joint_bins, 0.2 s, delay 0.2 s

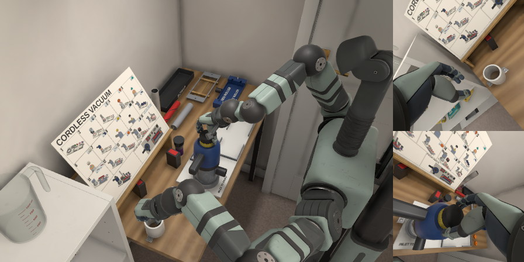R joints 153 -12 55 94 65 -30 31, 473 9 256, -1 -1 -100, 89 -46 -1, 64, tips 12 1 104, 20 77 105, 5 78 105, -8 34 55. L joints 147 61 44 108 60 -1 -47, 512 341 200, -1 -1 -100, -100 0 1, 26, tips 13 -20 105, 20 -58 106, 6 -58 105, -9 -34 55. Torso joints 613. Base. Camera 174 751 1092, 29 -64 -71, -91 -41 0

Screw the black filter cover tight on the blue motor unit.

130 152 127 150 99 152 88 200 128 128 128 128 128 128 128 128 128 128 128 128 128 128 128 128 128 128 128 82 128 128 128 128 128 128 128 128 128 128 128 128 128 128 128 128
